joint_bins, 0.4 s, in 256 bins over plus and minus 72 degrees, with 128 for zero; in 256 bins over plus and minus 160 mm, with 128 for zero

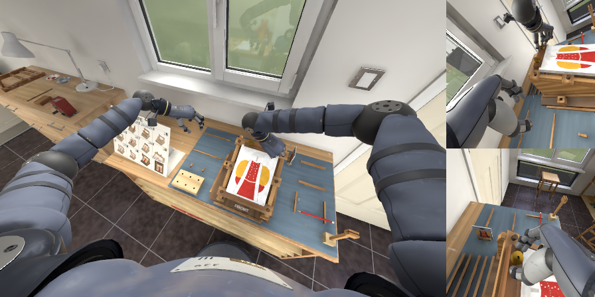R joints 90 16 -116 83 77 -99 -162, 561 -173 1025, 40 -12 -91, -50 -86 -11, 36, tips 15 21 124, 23 72 126, 6 72 125, -10 40 66, -21 39 60. L joints 55 48 -54 83 106 -59 -54, 589 186 1087, 9 -25 -96, -32 91 -26, 40, tips 15 -19 125, 24 -74 126, 6 -75 125, -10 -40 66, -21 -39 59. Torso joints 854. Base. Head 6 52. Camera 125 8 1558, 61 6 -79, 11 -99 0

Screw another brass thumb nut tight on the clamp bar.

128 128 128 128 128 128 128 19 128 134 128 128 123 128 128 121 128 128 128 128 128 128 128 128 128 128 128 128 128 128 106 128 128 128 128 128 128 128 128 128 128 128 128 128 128 128 128 128 128 128 128 128
